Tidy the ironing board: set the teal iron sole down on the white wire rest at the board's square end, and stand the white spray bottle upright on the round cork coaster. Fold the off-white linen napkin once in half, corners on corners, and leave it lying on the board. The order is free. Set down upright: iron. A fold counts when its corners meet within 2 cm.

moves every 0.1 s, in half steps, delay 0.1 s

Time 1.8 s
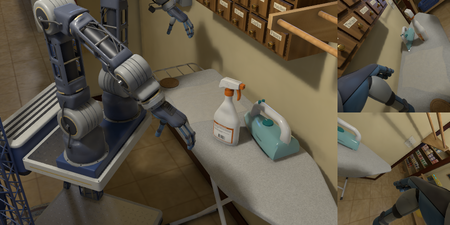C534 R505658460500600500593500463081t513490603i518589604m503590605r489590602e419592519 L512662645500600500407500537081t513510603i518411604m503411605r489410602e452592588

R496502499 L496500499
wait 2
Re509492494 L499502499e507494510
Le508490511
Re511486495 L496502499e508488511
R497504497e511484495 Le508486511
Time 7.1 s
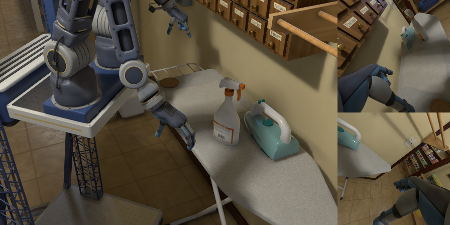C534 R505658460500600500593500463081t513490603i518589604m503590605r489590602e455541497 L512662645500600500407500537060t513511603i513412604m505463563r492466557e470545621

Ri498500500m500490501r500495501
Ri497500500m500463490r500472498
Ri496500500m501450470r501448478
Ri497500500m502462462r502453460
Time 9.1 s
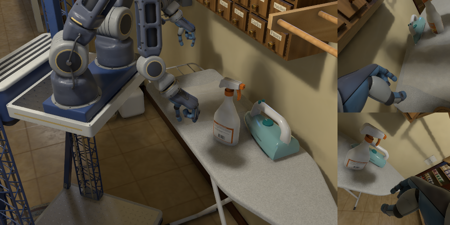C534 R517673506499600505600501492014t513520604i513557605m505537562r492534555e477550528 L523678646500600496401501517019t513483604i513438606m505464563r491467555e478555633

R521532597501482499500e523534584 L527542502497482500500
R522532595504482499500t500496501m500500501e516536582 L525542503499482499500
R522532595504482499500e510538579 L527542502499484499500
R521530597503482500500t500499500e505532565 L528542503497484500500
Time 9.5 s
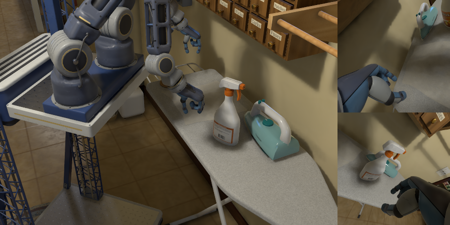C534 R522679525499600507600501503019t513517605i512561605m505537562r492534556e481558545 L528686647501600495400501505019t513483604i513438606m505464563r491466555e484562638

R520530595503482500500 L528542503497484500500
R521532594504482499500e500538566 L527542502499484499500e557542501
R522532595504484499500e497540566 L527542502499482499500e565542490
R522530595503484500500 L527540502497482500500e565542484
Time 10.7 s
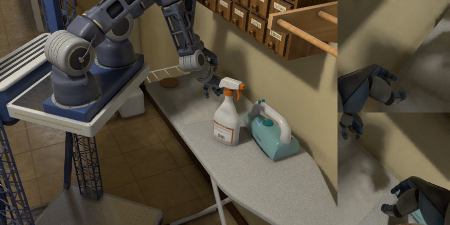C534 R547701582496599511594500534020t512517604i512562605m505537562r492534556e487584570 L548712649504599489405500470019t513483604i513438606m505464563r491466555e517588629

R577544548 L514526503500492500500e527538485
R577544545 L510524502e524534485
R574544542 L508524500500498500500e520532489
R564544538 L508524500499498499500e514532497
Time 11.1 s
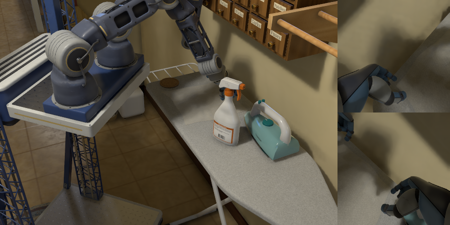C534 R565711592496599511594500534020t512517604i512562605m505537562r492534556e496598566 L551718650504599489406500467019t513483604i513438606m505464563r491466555e521594626

R553542529 L507522502
R539542520 L508524503500500500500
R527542510 L508526500
R518540507 L506526497
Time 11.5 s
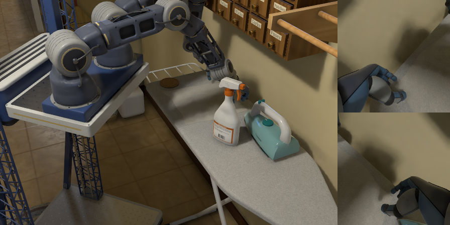C534 R575721597496599511594500534020t512517604i512562605m505537562r492534556e503612561 L553721652505599489406501466019t513483604i513438606m505464563r491466555e523598627

R493492498 L499498499500500500500
R485474495500500500500
L499494499500500500500
hold
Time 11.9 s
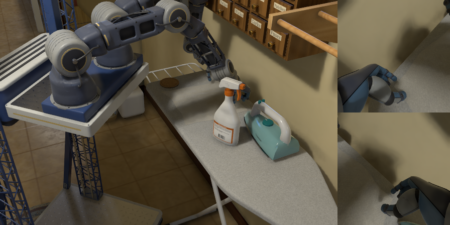C534 R574719597496599511594500534020t512517604i512562605m505537562r492534556e502611561 L552722651504599489406500465019t513483604i513438606m505464563r491466555e523599627

hold
L494498497500500500500
L489498497
L486496494
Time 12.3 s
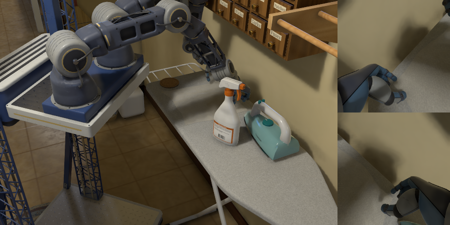C534 R574718597496599511594500534020t512517604i512562605m505537562r492534556e502610561 L551722651504599488406499465019t513483604i513438606m505464563r491466555e523598627

L486498494
hold
hold
L497502497
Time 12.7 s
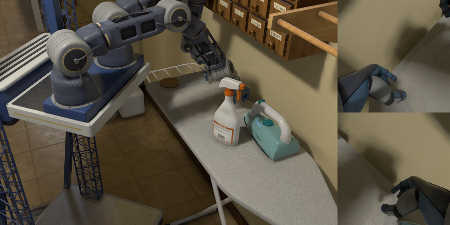C534 R574719597496599511594500534020t512517604i512562605m505537562r492534556e502610562 L550721651504599489406500465019t513483604i513438606m505464563r491466555e523597626

hold
L497500500
R496500499
Re507508487 L497498500e499502499
Re506508486 Le497502497
R493500498e506508483 L499498499e496502496
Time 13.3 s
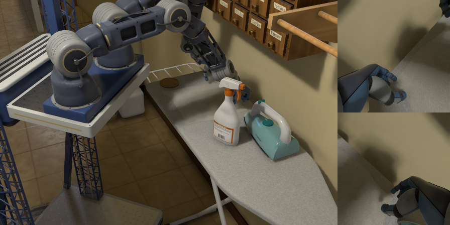C534 R574719597496599511594500534020t512517604i512562605m505537562r492534556e502610562 L550721651504599489406500465019t513483604i513438606m505464563r491466555e522597626

Re506508483 L497498497e493502496
R493498498e506510480 Le492504494
Re506512477 Le490504496
Re507514476 Le489504494
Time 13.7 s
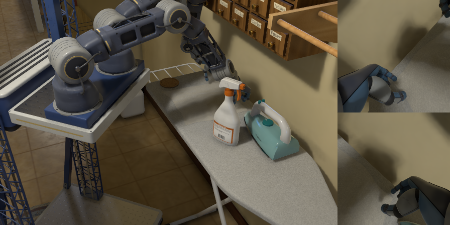C534 R574718597496599511594500534020t512517604i512562605m505537562r492534556e501611560 L550721650504599489406500465019t513483604i513438606m505464563r491466555e520597625

Re506516475 Le487506493
Re506518472 Le485508493
Re508518470 Le483508494
Re509518469 Le483508494
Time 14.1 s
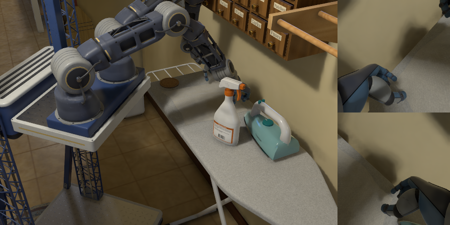C534 R574718597496599511594500534020t512517604i512562605m505537562r492534556e501612557 L550721650504599489406500465019t513483604i513438606m505464563r491466555e517598623

Re509520469 Le485508493
Re508522470 Le485510493
R494502497e506522469 Le483510494
Re506524469 Le480512494
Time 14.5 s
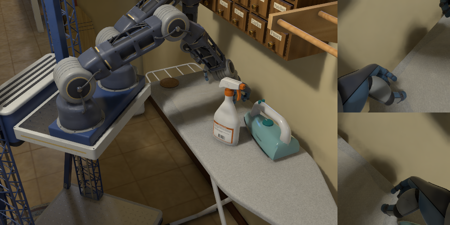C534 R574718597496599511594500534020t512517604i512562605m505537562r492534556e500614553 L550721651504599489406500465019t513483604i513438606m505464563r491466555e513599622

Re508524470 Le483512494
Re508524473 Le486512494
R494502500e507522479 Le489510497
Re507522482 L496504499e493512498
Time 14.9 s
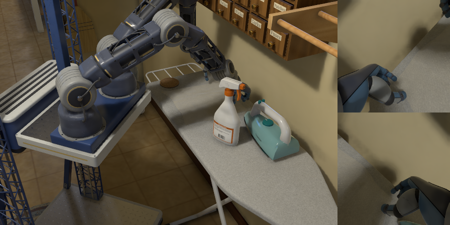C534 R574718597496599511594500534020t512517604i512562605m505537562r492534556e499617549 L550721651504599489406500465019t513483604i513438606m505464563r491466555e508600620

Le497510500
hold
hold
hold
hold
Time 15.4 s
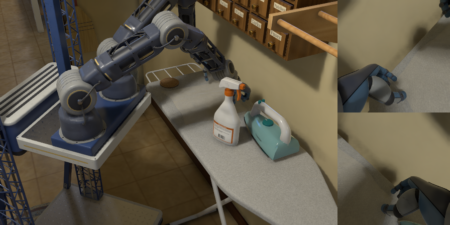C534 R574719597496599511594500534020t512517604i512562605m505537562r492534556e499617548 L550721651504599489406500465019t513483604i513438606m505464563r491466555e508600620

hold
R500514503 L507506496
R503526506 L517514495
R504530507500498500500 L521518493
R506526509 L519514493
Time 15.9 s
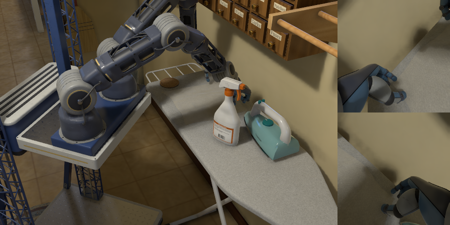C534 R575722598496599511594500534020t512517604i512562605m505537562r492534556e501622549 L552723650504599489406500465019t513483604i513438606m505464563r491466555e510603619

R501516504 L510508496
hold
hold
hold
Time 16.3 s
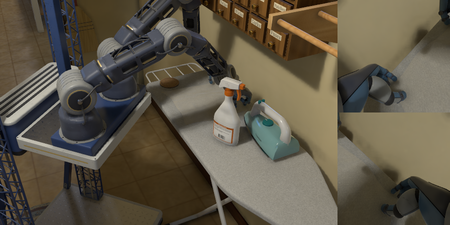C534 R576725599496599511594500535020t512517604i512562605m505537562r492534556e502624549 L555724650504599489406500465019t513483604i513438606m505464563r491466555e511604619

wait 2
R493502498
R490502498 L494502497
hold
R493502498
hold
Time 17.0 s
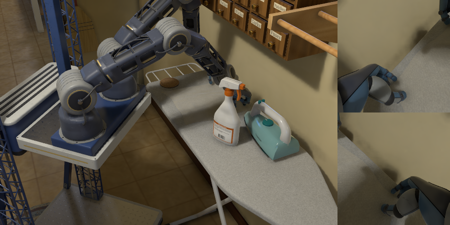C534 R575725598496599511594500535020t512517604i512562605m505537562r492534556e501623550 L554725649504599489406500465019t513483604i513438606m505464563r491466555e511604619

hold
R494504500
R494510500 L497508497
R494516500 L497514497
R494520500 L497516497
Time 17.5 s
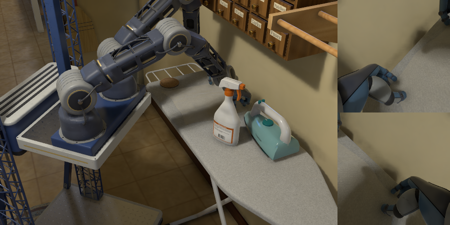C534 R575727599496599511594500535021t512516604i512562605m505537562r492534556e502625550 L554726649504599489406500465019t513483604i513438606m505464563r491466555e512605619

R496518499 L497516500
R493520496 L496516499
R493516496 L494514497500500500500i499499500
R493514496t501505500i501496500r500500499 L494510497t499499500i499498500
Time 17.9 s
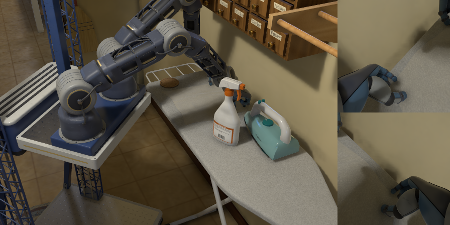C534 R575727599496599511594500535021t512516604i512562605m505537562r492534556e502625550 L555727649505599489406501465020t513484604i513440605m505464563r491466555e513606619

R493510496t501509499i501491499m500500497r500500497 L494508497
R493508496t501514497i501486497 L496506499
Rt501513498 Li499498500
Rt500506500i500499500m500500497r500500498 Lt499499500
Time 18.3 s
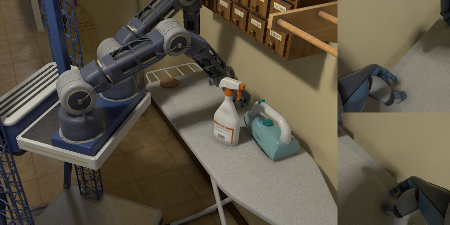C534 R575727598496599511594500535006t513525603i514549603m505537559r492534553e502625550 L555727649505599489406500465020t513484604i513439605m505464563r491466555e513606619

Rt499496501i499508502r500500498
R496506499t499496501i499508502m500500499 Lt499498500i499498500
Ri499504501m500500501r500500501
Rm500500503r500500502
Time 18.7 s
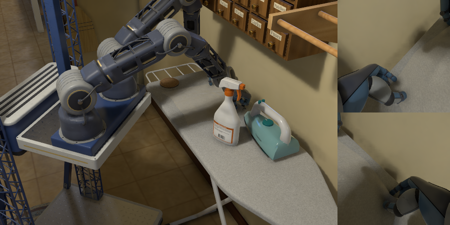C534 R576727599496599511594500535010t513523603i513556605m505537558r492534552e502625550 L555727649505599489406500465020t513483604i512439605m505464563r491466555e513606619

Rt500500501i500499500 L494504500t499495500i500504500
Rt500505499i501494499m500500501
R494508497t500509498i501490498m500500497r500500498 L496506499i500505500
Ri501491498m500500497 Lt499495500i500505500
Rt501509498i501494498 Lt499495500i500505500
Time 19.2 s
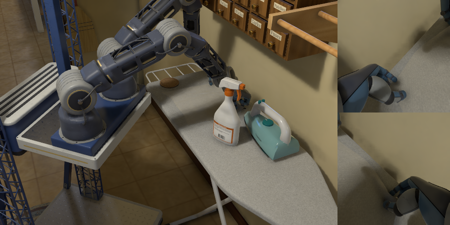C534 R575727599496599511594500535002t513528603i514548603m506537558r492534552e502625550 L554726649504599489406500465016t513482605i512443605m505464562r491466555e513606619

Rm500500497r500500498 Lt499494500i500505500
Rt500505499i500498499r500500498 L496506499t500499499i501505500
R496506499i500498500r500500498 L496504499i501505500
Rm500500498r500501498 Lt499499499i501505500
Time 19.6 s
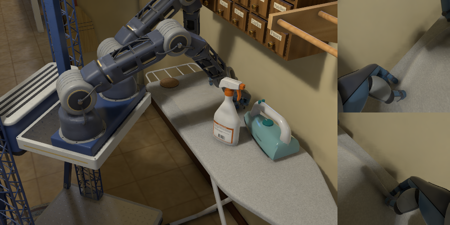C534 R575727599496599511594500535000t514532602i514545602m506537555r492534550e502625550 L554726650504599489406500465012t513480604i513448606m505464562r491466555e513606619

R494508497t500504499i500498500m500501498r500501498 L497506497i500506500
Lt499500500i500507499
Rt500505499i500498499r500501499 Li501507499
Ri500497499r500501499 Li501508499
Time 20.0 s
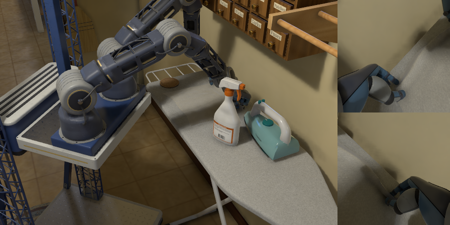C534 R575727599496599511594500535000t514532602i514545603m506538553r492535548e502625551 L555726650505599489406501465010t513480604i513451606m505464562r491466555e513606619

hold
Lt500498500i500504499
Rt500505499 Lt500492499i501508497m500500499r500500499
Lt501488498i502510496m500500497r500500497
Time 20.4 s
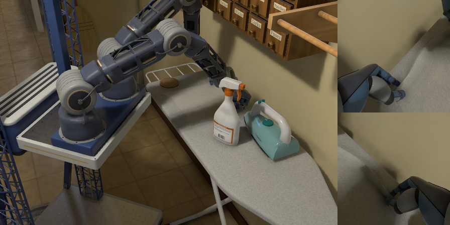C534 R575727599496599511594500535000t513532602i514545603m506538553r492536547e502625551 L554727650505599489406501465006t513479604i514458605m505464562r491466555e513606619

Lt501485497i502510496
Rt500505499 L497506497t501486497i501507497m500500497
Lm500500497r500500498
Ri500496499 Lr500500498
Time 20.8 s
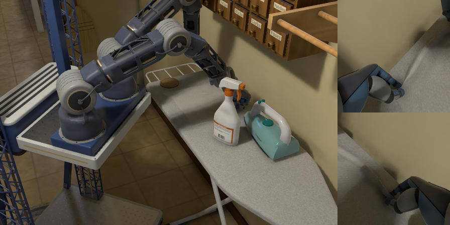C534 R575727599496599511594500535000t513532603i514545603m506538553r492536547e502625551 L554727650504599489406500465000t513476604i516464603m505463559r491466553e513606619

Ri501496499 Lt501486496i500508496m500500497r500500498
Ri501495499 Lr500500498
R494504497t500506498 L497502497m500500497r500500498
R489494494 L492492494r500499498
R482480493t500506498i500494498 L485478493t501486497m500500498r500499498
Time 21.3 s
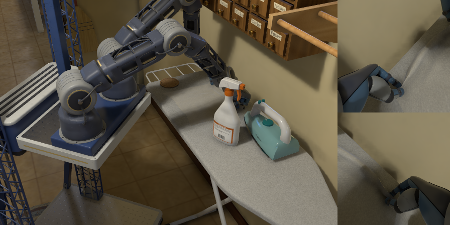C534 R575727599496599511594500535000t513533603i514545604m506538553r492536547e501624551 L554726649504599489406500465000t513475604i516463603m505463555r492466549e512605619

R472464491t500504499i500497499 L473464490m500499498
R462458487t500501500i499500500 L462458487i501510495r500499499
R454454484m500500501r500499501 L456454484t501486496r500499499
R452454482501500501500m500500502r500499502 L455454482r500499499e461458491
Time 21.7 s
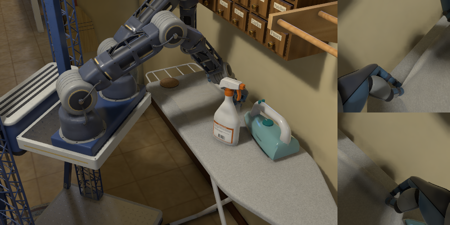C534 R568718596496599511594500535000t513532603i514545604m506538553r492536547e495613552 L547717647505599489406500465000t512473605i515462604m505462553r491465548e506597615

R458462485i500499500 L461462485r500499499e463466494
R469476488m500499502r500500502 L470474490
R480490494 L485488495
hold
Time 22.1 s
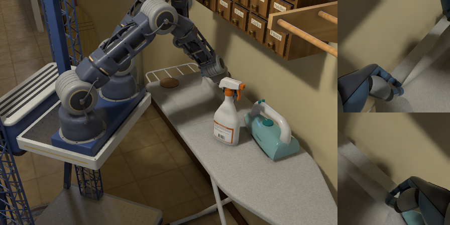C534 R563711594495599512594500535000t513533603i514545604m506537555r492535549e490606551 L541711645505599489406501465000t512473605i515462604m505462553r491464547e500591614

hold
hold
hold
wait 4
R486492497499500501500 L487492496497500503500
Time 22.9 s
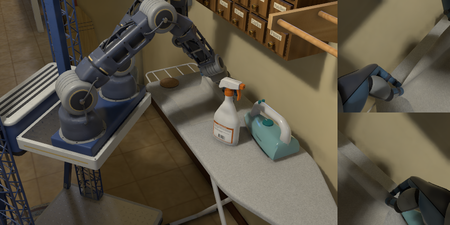C534 R562711594495599512594501535000t513532603i514545604m506537556r492535550e490606551 L541711645504599488406500465000t512473605i515462604m505462553r491464547e500591614

R476480493497500503500 L479480493494500506500
R466464488499500504500 L469466488489500508500
R456456484498500507500 L461456485483500511500
R451452484497500508500 L455450485483498511500
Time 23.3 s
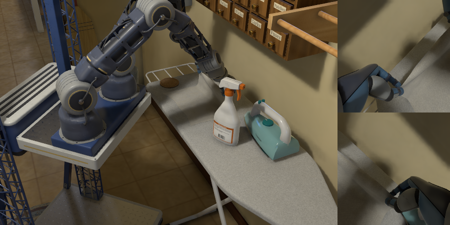C534 R556704591492599510594504535000t513532603i514545604m506537556r492535550e487599544 L535704642499598480406492466000t512473605i515462604m505462553r491464547e491584613

R449456482496500510500e490468446 L452452485483498514500
R444472479494500511500e488476459 L448468484483498517500
R440494478494500511500e493484470 L442490483484498521500
R445520481496500510500e502498487 L445518481486500520500
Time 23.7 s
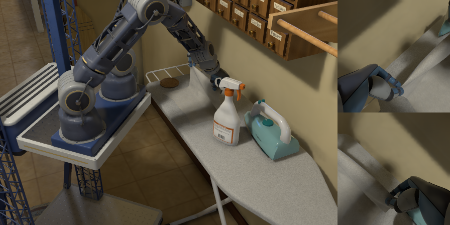C534 R544698587483598506593514534000t513532603i514545604m506537556r492535550e483591536 L523697638486594468410474466000t512473605i515462604m505462553r491464547e483579610

R452538482497500508500e508508503 L452538482490500518500
R454550484497500511500e511516514 L456550484494500517500
R458552482496500510500e514518520 L458552482495502515500
R459554484497500508500 L456554484493500515500
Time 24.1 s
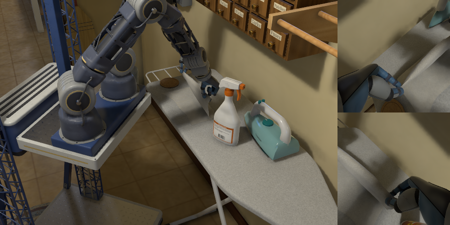C534 R536707584477597504592520534000t513532603i514545604m506537556r492535550e482592540 L515706635475590463413463468000t512473605i515462604m505462553r491464547e487582614

R459552484497500508500 L458554485494500517500
R458550485497500506500 L461550485496500513500
R463544485499500504500 L465544487497500508500
R468534490 L469536488
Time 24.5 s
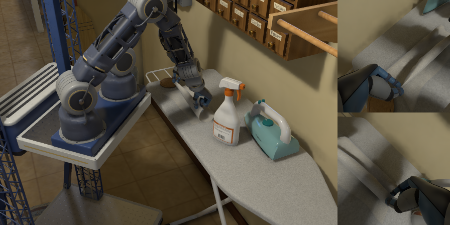C534 R528717581472596502591525533000t513532603i514545604m506537556r492535550e482595548 L507717632467585460417454469000t512473605i515462604m505462553r491464547e492588620

R476526490 L476528490500500503500
R483516494 L483516494
hold
hold
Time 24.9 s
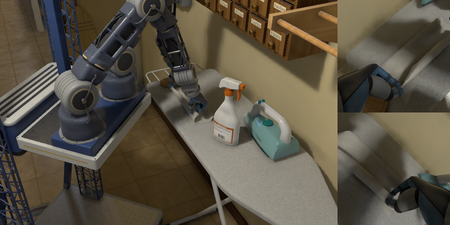C534 R525720579472596503591526533000t513532603i514545604m506537556r492535550e481596553 L504720631466585460418452469000t512473605i515462604m505462553r491464547e492590623

hold
hold
hold
hold
R496504499
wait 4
R493508496500498500500 L489506491
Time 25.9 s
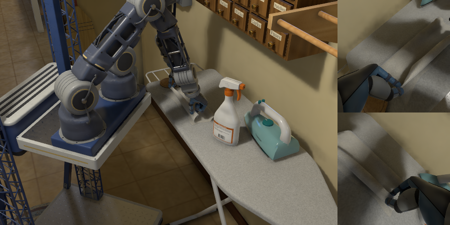C534 R525721579472596503591526533000t513532603i514545604m506537556r492535550e481597553 L504720631466585460418452469000t512473605i515462604m505462553r491464547e492590623

R489512491 L479510484500498500500
R483516488500496500500 L472514483
R480516488 L471514481499498499500
R476512487 L468512481
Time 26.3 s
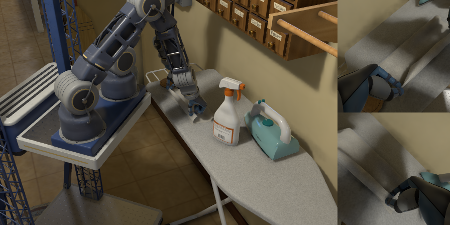C534 R523723578472596502590526535000t513532603i514545604m506537556r492535550e480598556 L499722628467585459418452468000t512473605i515462604m505462553r491464547e491591626

R473508487e498504507 L465510481500498500500
R476506490e499502504 L468508484
R480504491e500502503 L472506488
R487502496e503502500 L482504493
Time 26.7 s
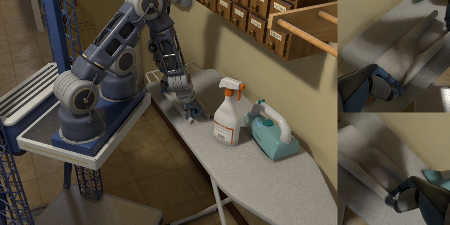C534 R519724576472596502590526535000t513532603i514545604m506537556r492535550e478598559 L494724625467585459418452468000t512473605i515462604m505462553r491464547e490592628

Re507502496
hold
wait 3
L496504499
hold
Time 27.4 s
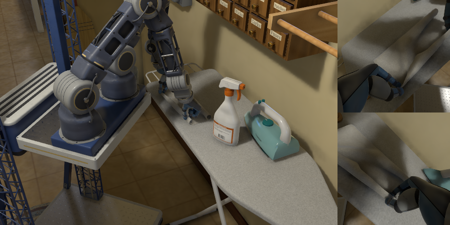C534 R518724575472596502590526535000t513532603i514545604m506537556r492535550e478598559 L492724625467585459418452468000t512473605i515462604m505462553r491464547e490593628

hold
L497502497
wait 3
R496500499t500500501i500500499m500500501 Lt501488496i501508496m500500501r500500501
Rt500494501i500506501m500501503r500499503 L496500499t501496498i499496500m500501504r500501504
R494498500t500488501i499513501m500500504r500498505 L496496499t501505500i498482502m500502507r500502506
